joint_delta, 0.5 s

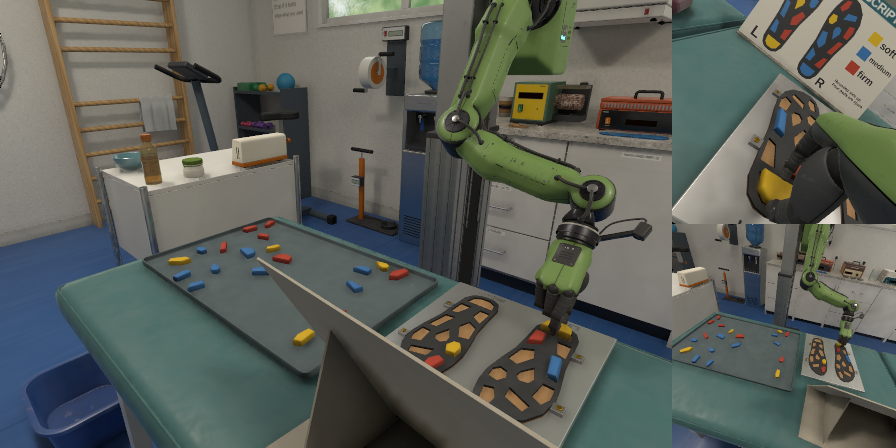R joints -7 37 83 -79 96, 344 -521 37, 0 -1 -100, -4 -100 1, 13, tips 15 27 125, 15 64 126, 7 45 63, -11 43 56. Torso joints 741. Base. Camera 473 -1204 452, -64 68 -36, 73 68 -2

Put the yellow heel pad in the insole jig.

R503497493505498487t500510498i501492498m500500500r500500500 B500500500
